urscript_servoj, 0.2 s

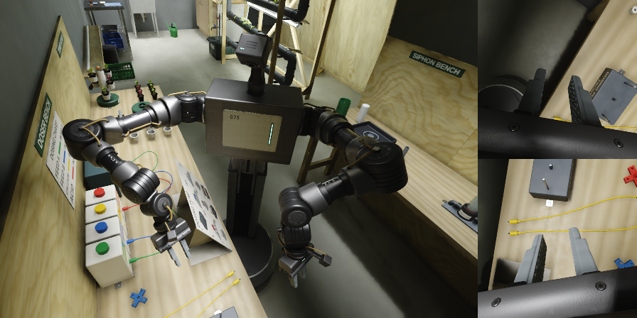R joints 97 42 -109 116 -44 -13 -73, 540 -164 277, 32 41 -85, 79 -61 0, 29. L joints 110 16 -123 103 -72 0 44, 554 209 291, 19 23 -95, 76 -64 0, 29. Torso joints 857. Base. Camera 916 24 1071, -75 -6 -66, -13 99 6
servoj([1.6846, 0.7322, -1.9109, 2.0231, -0.7746, -0.2207, -1.2778]) # right
rq_move(187) # right
servoj([1.9147, 0.2779, -2.1400, 1.8002, -1.2551, -0.0007, 0.7625]) # left
rq_move(187) # left
set_torso([0.857])
set_base([0.000, 0.000, 0.0000])

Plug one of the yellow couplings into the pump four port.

servoj([1.6066, 0.6643, -1.9216, 1.8792, -0.6828, -0.0264, -1.6577]) # right
servoj([1.8393, 0.2233, -2.1216, 1.6340, -1.2588, 0.1104, 0.9961]) # left
set_base([0.000, 0.000, 0.0004])
